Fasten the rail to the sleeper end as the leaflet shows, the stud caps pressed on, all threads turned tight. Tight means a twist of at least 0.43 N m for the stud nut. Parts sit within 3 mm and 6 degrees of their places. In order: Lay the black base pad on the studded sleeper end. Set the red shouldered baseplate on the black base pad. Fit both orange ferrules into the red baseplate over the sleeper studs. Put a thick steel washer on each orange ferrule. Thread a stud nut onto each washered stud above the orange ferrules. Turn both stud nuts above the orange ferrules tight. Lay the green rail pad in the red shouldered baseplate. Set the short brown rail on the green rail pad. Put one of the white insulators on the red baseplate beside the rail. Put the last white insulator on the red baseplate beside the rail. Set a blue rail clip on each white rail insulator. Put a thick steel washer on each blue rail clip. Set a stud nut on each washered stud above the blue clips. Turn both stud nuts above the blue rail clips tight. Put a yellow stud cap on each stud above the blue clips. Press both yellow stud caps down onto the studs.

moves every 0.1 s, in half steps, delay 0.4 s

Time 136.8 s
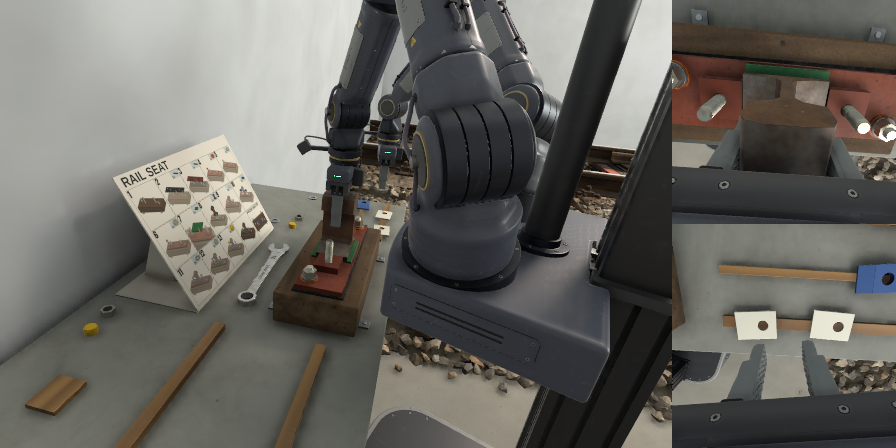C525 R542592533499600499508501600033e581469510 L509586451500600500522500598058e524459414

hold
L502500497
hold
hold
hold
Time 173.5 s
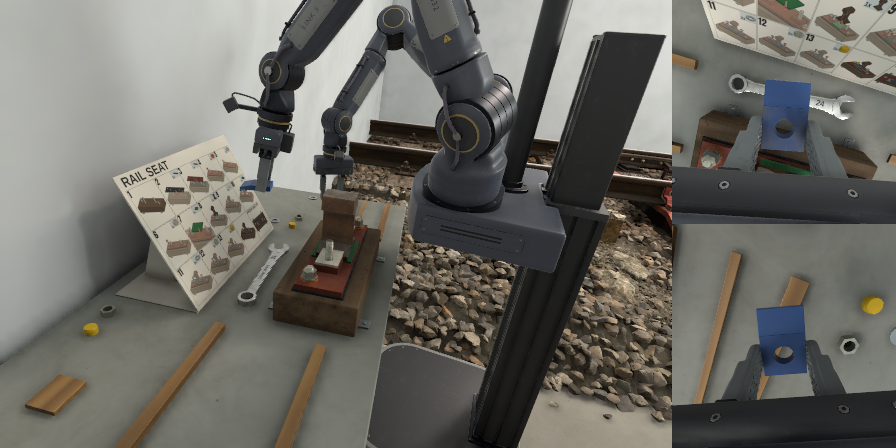C525 R504605532500600499403500476040e542482562 L467569449484599500502500600040e523449431

R515432408500520500500 L558482470500580500500
R517436397500522500500 L561490470500582500500
R518440396500522500500 L563494471500582500500
R516440395500522500500 L564494469500584500500
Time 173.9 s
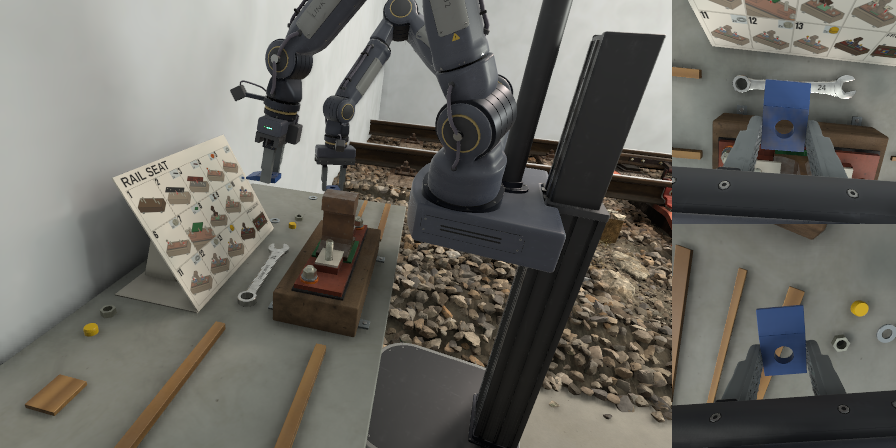C525 R506593524500600499402500482040e545473556 L473562446485599505533500594040e531446419

R518440396498524499500 L564496469500584500500
R516440395498524499500 L564500469500586500500
R517444397500522500500 L565506472500584500500
R517456409500518500500 L556516474500574500500
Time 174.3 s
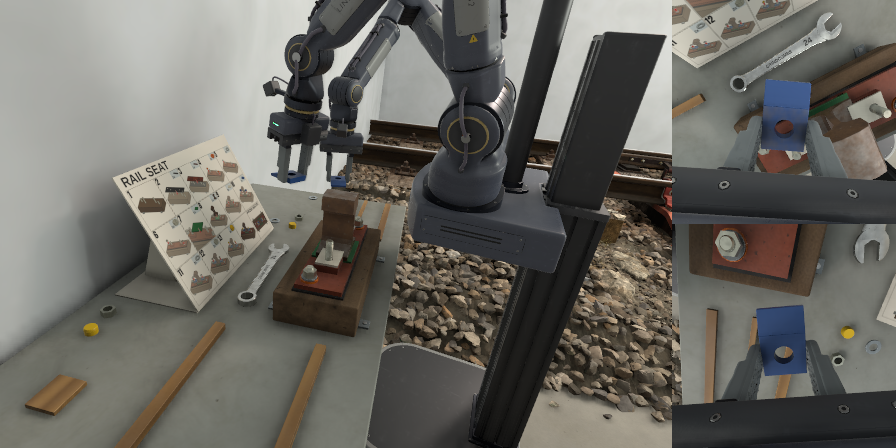C525 R509580503500600500400500498040e546465543 L486560439491599513580500559040e540444408

R515472422500516500500 L547524477499560502500
R509494447500512500500 L530526486499540502500
R505508473500508500500 L518524494500520500500
R503510492 L507514500500508500500
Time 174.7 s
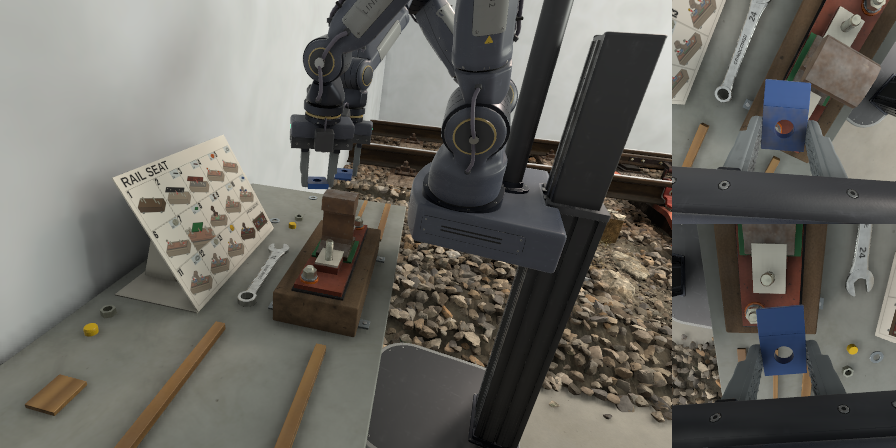C525 R512568481500600500401500514040e548460530 L499561433499599516600500503040e546444403

R503502499 L504504500
hold
hold
hold
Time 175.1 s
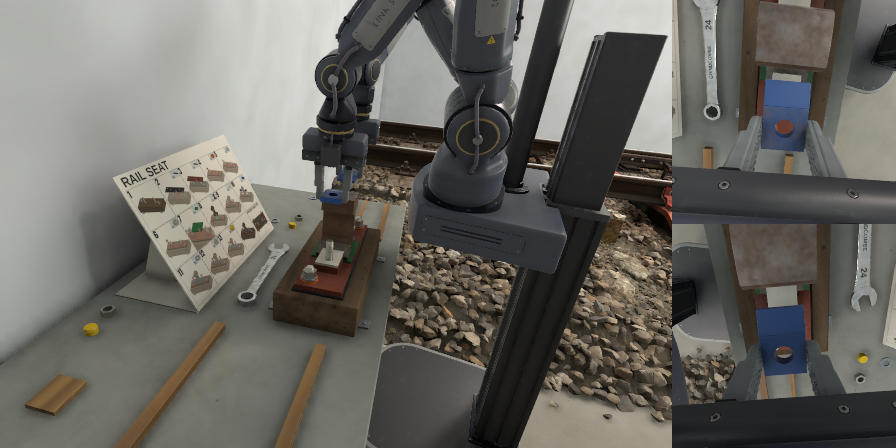C525 R513567471500600501403500522040e546461523 L504567430503599516598500478040e543445404

R502498501
hold
hold
R503498502 L502498504
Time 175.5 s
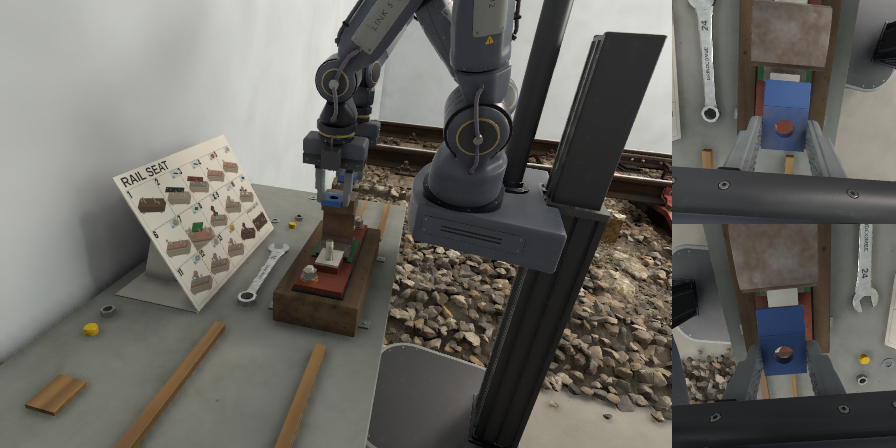C525 R513567471500600500402500522040e546461523 L504567430503599515598500478040e543445404

hold
L502498501
hold
R502508501 L503506499
R502524501 L504524500
R502546501 L503546502
R502566501497498501500 L502566501
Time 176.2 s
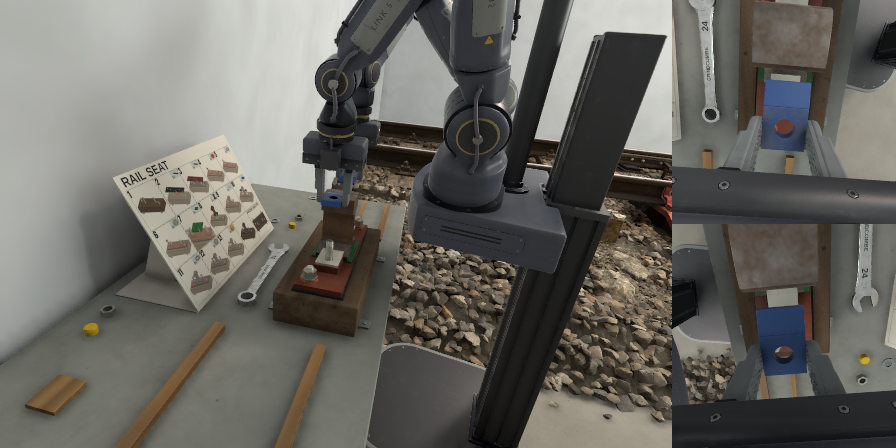C525 R513568471500600500402500522040e546461524 L504568430503599515598500478040e543445404

R503570502 L503570499
R503562502 L504562500500500500500
R503548499 L504546500
R503530499 L503530499500500500500
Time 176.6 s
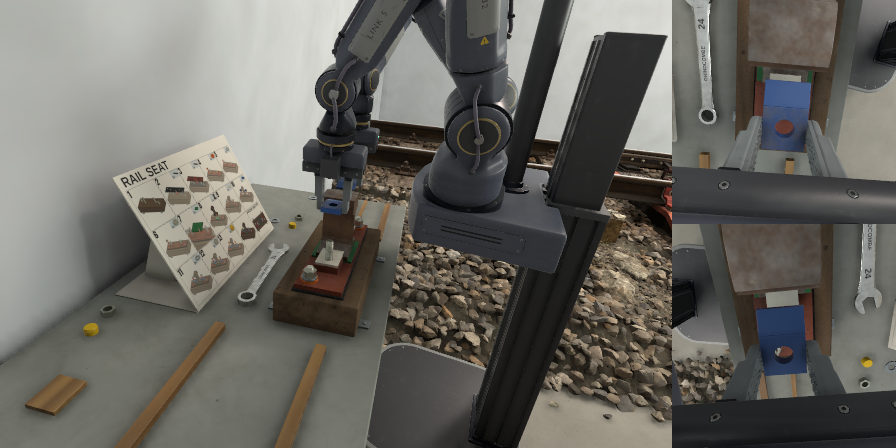C525 R513575471500600500402500522040e542465521 L504575430503599515598500478040e532448406

R502524501 L502524501
R502526501 L502526501
R502532501 L502530501
R502538501 L502536501
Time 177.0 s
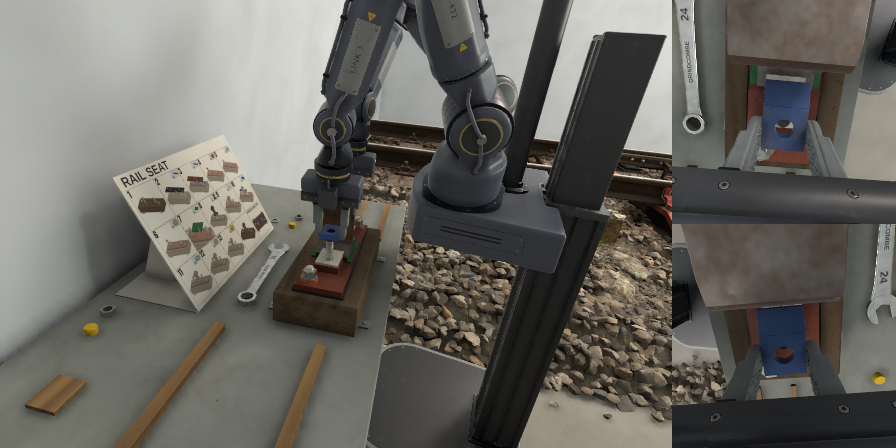C525 R513587471500600499402500521040e538470517 L504587430503599515598500478040e519455408

R503534499e483526489 L503534502
R503526499e487520494 L504526500
R503516502 L504516500
L502506501
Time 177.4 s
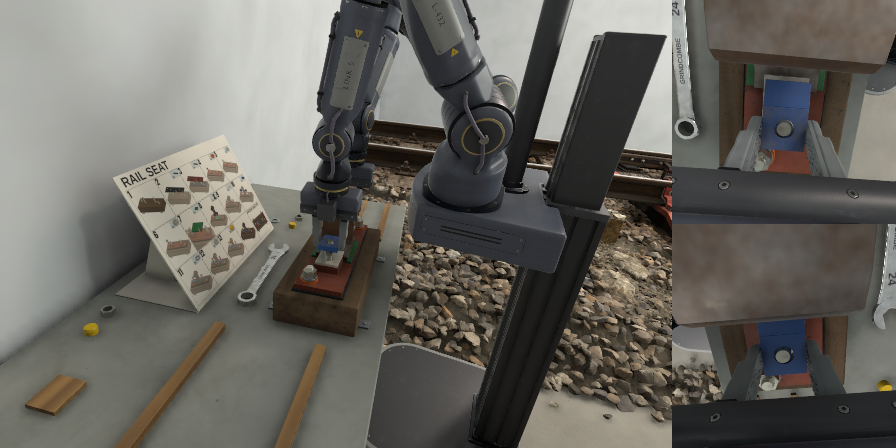C525 R513594471500600499402500521040e535474515 L504594430504599515598500478040e511460408

hold
R502498501
hold
R502500501500500500510 L502500501500500500510
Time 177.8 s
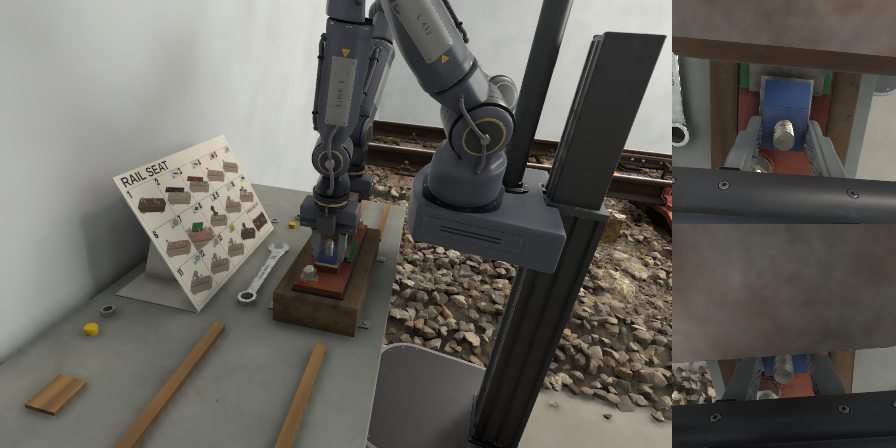C525 R513599471500600499402500521040e533477513 L504599430503599516598500478040e507464409

hold
hold
hold
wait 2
R503486499 L503486499
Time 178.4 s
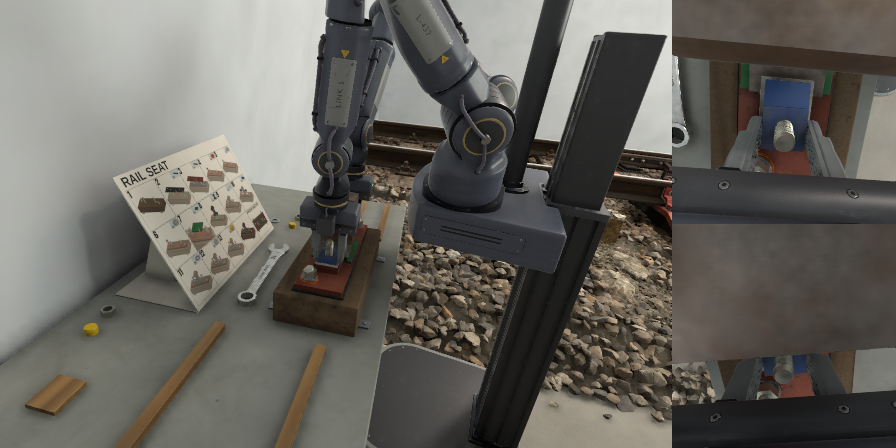C525 R513599471500600499402500521044e533477513 L504599430504599515598500478040e507464409

R503464499 L503464499
R502446501 L503444502
R503438502 L503436502
R502442504 L502440501
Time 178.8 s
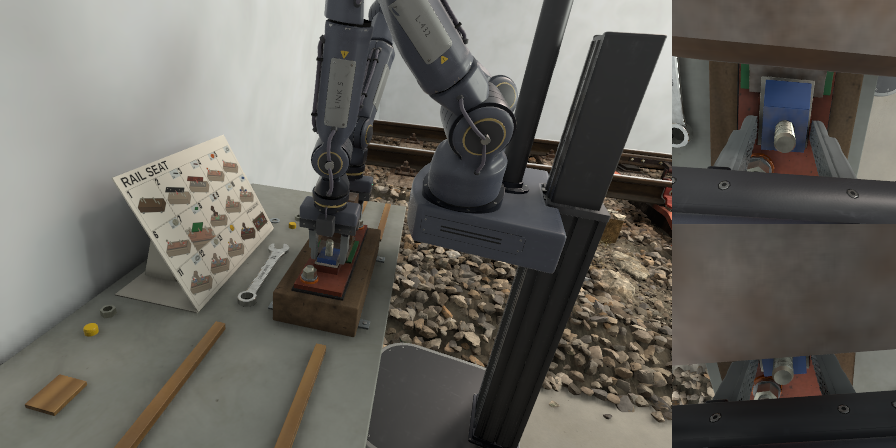C525 R513599471500600499402500521050e533477514 L504599430504599516598500478050e508464409

R502454508500502500500 L499448502500502500500
R495470530500504500500 L490454515498514499500e540474511
R489484564500506500500 L475452532497532501500e528480520
R484500594500510500500 L465460544496546502500
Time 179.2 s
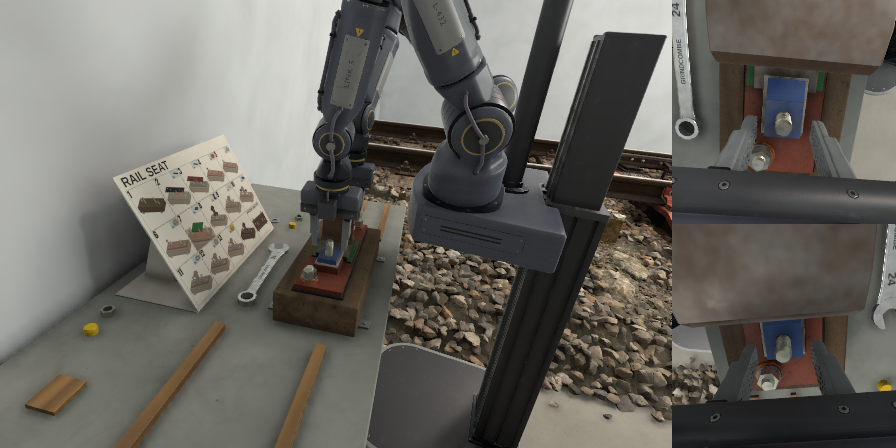C525 R513588471500600499402500521050e538470518 L504588430503599515598500478050e520454407

R480516615500514500500 L462476547496550502500
R477526624500514500500 L467492541496544502500
R476532629500514500500 L474498531497534501500
R477530624500514500500 L479500527499528502500
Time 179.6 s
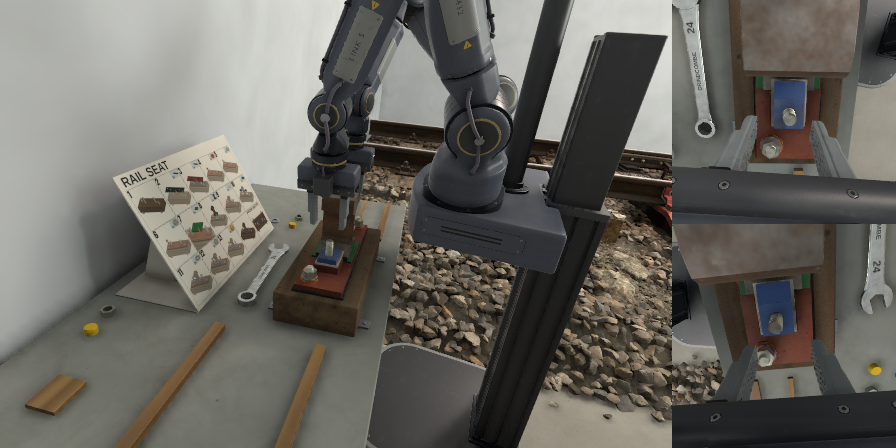C525 R511583480500600499403500525050e541467528 L500578434505599513593500463050e527449410

R477530624502514501500 L473502535498530503500
R475530628502514501500 L462508557497534505500
R476532626500514500500 L451516583497536505500
R477532627500514500500 L449524605497524505500
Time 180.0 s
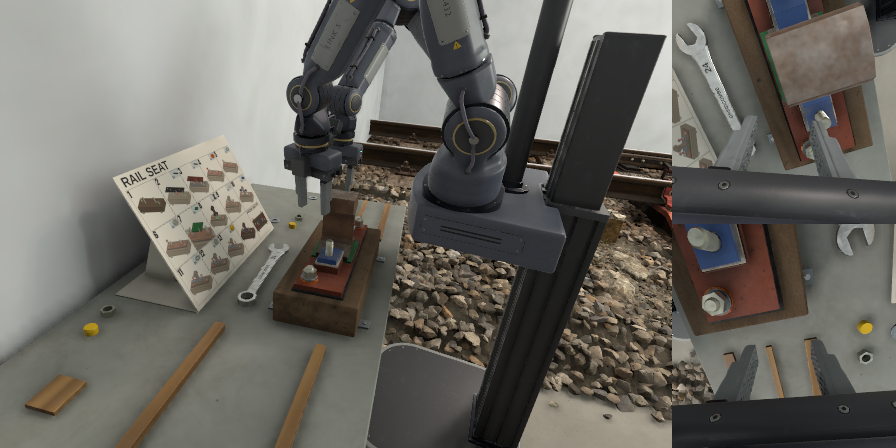C525 R506589506500600499406501535050e542470543 L494576442508599509579499438050e522451414

R477530627502514501500 L453532617497498505500
R477528624502514501500 L461536619498476503500
R476530622500514500500 L467540621498462503500
R477532624500514500500 L468542624498456503500
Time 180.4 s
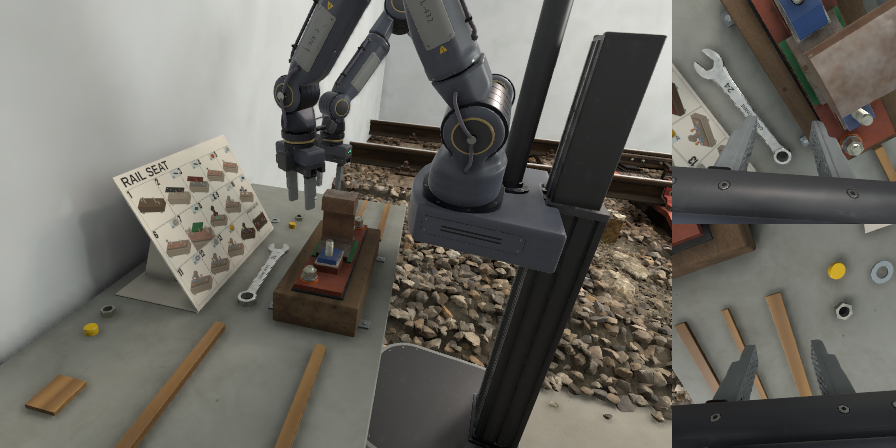C525 R500596533500600499410501544050e544476558 L484579456507600505561500421050e512457425

R476532622502512501500 L468540624498456503500
R479538614502512501500 L468542624498454503500e496564616
R481546594502510501500 L469542622498454503500
R488546565502508501500 L468544619498456503500
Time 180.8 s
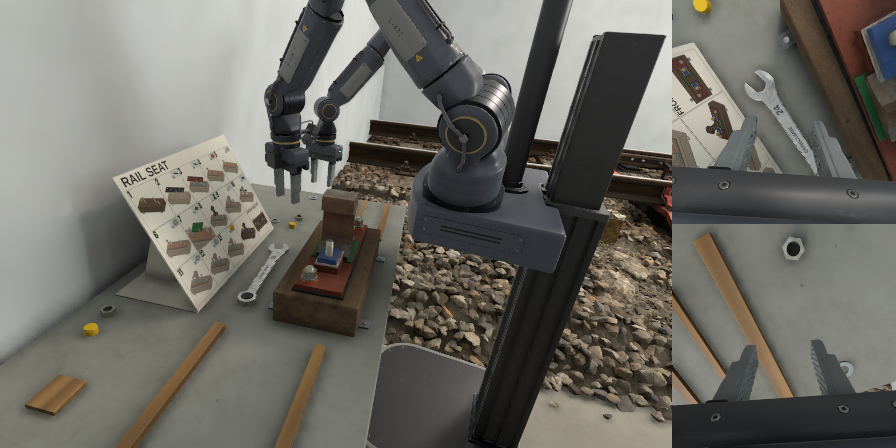C525 R495602559500600499415501553050e546486571 L476587482504600503574499433050e504467447

R493540534 L469548618496458502500
R498526511 L474560602497462501500
R501512503 L479570576499472502500
L486570545501482503500
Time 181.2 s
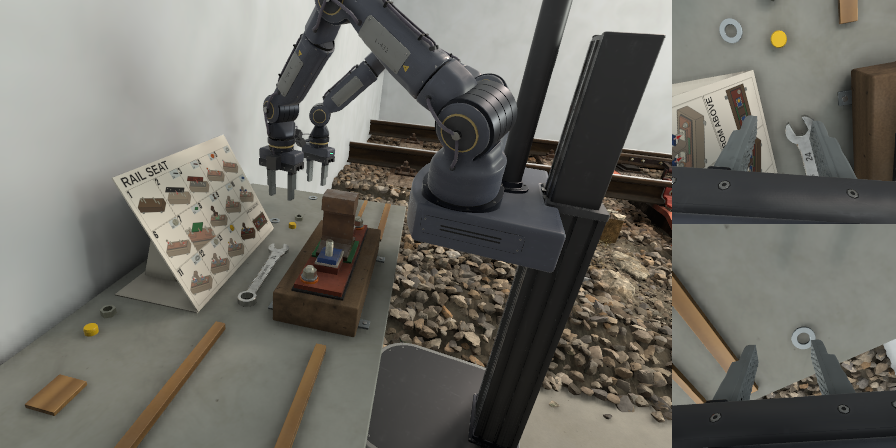C525 R490612582500600499420500560050e546499578 L469597508501600502592499461050e504482470

L495554520502490501500
R500496496 L497532505502496501500
L498514499
hold
